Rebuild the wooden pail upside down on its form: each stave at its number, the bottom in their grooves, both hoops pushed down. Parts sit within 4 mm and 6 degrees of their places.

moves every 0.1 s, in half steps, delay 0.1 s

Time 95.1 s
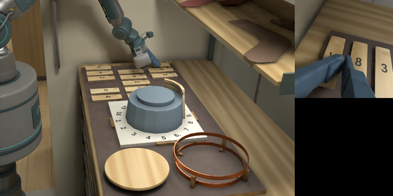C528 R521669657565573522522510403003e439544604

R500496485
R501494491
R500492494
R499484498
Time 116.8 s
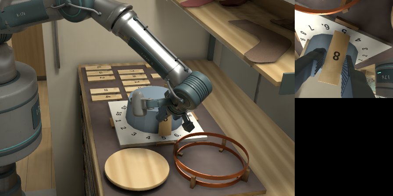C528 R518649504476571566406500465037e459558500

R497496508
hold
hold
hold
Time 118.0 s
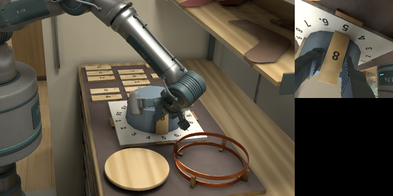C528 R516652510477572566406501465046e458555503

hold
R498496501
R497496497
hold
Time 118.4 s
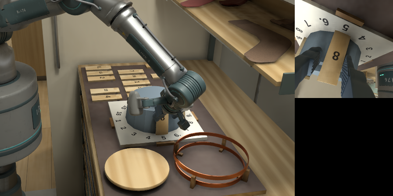C528 R516652510477572566406501465045e458554503

R495498498
hold
hold
hold
R500492489
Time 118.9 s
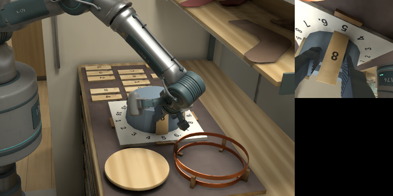C528 R515653510477572566406501465045e458554502

R503490477498502501479
R506488478494512502500
R505490491491524504500
R504488498486532504500
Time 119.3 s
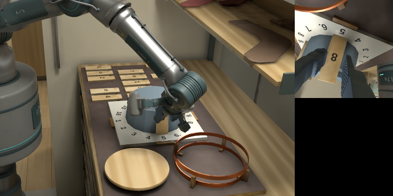C528 R517651506479573565405499470026e458555501

R502488499483536507500
R504484498483536507500
R506482498483536505500
R506482498483538505500
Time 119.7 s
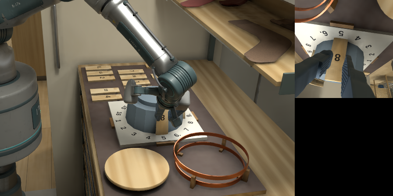C528 R518649505492579561400493495024e453546502

R506480498483538505500
R504480500484538504500
R504480500484536504500
R504480500484536504500
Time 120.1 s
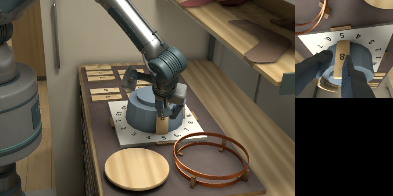C528 R519646505504585552403491523024e448536506

R504478500484538504500
R503478501484538502500
R501478502484538502500
R500480504486538502500
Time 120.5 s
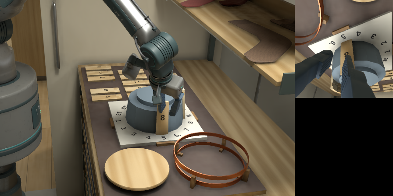C528 R521642504514591540413492548024e443527511

R500480506486538502500
R498482510487538501500
R496482512487538501500
R492484516487540501500
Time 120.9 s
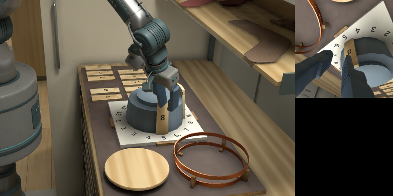C528 R521639506522594526429497571024e437520517

R490486522487540501500
R486490528489540500500
R483492533488538498500
R481496536488540498500
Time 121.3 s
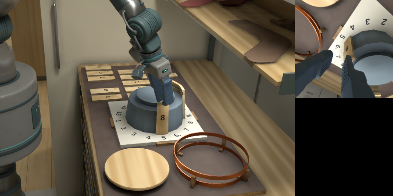C528 R519637510528595512452503588024e432514524

R481500536490538498500
R486504528492532497500
R491502515495522498500
R496500506497512499500
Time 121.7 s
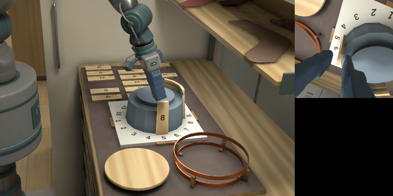C528 R517637516531595498474510596024e429510531

R498498501
hold
hold
R506518498499500498500
R511536495
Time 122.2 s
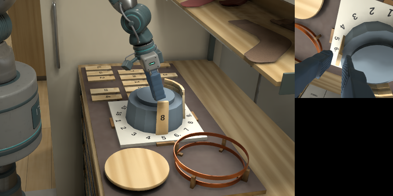C528 R516637517531595497478511597024e429510532

R516546496
R514536496
R506522498
R501508497
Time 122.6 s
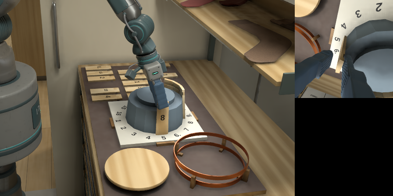C528 R520645515531595497478511597024e435514531

R499500498
hold
hold
R498496501500500500476
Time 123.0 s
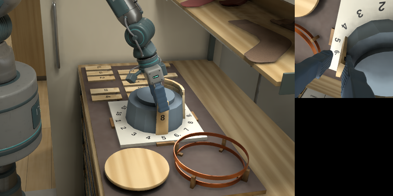C528 R520647515532595497478511597024e436515530

hold
hold
hold
hold
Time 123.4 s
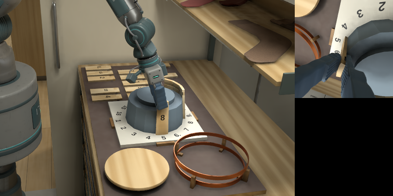C528 R520647515532595497478511597008e436515530

hold
R499488498
R500480496499498498500
R508472492499486498500
R516472496498474496500
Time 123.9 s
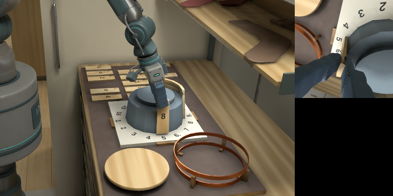C528 R520645514532595497477511597008e435515530

R525474503498466496500
R530480509497462497500
R530486515497460499500
R530490520499460498500
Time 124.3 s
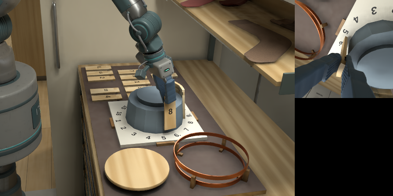C528 R526640514534594503454514588008e435515529

R530492524499460498500
R526496526500460500500
R524498527500460500500
R522500527500460500500
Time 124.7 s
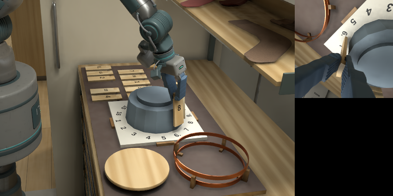C528 R532640519531594512431514571008e439518528

R523500529500460500500
R522502532500460500500
R522504532500460500500
R519506531500458500500
